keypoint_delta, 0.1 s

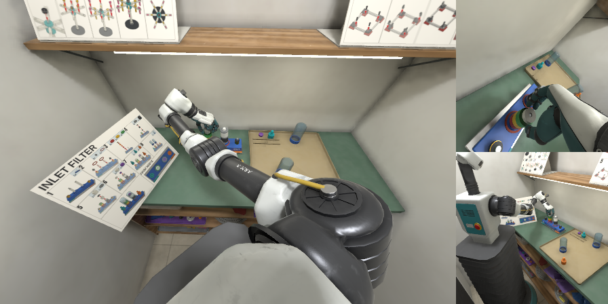R -102 538 584, 0 100 0, 98 0 22, 34, tips 7 22 123, 26 69 125, 6 74 125, -9 40 59, -21 40 53. Base. Head -38 50. Camera 669, 1 77 63, 100 -1 0

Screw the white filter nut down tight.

R500500501494500498505500501t506497501i498505500m500500500r499500503l500500504 B500500500
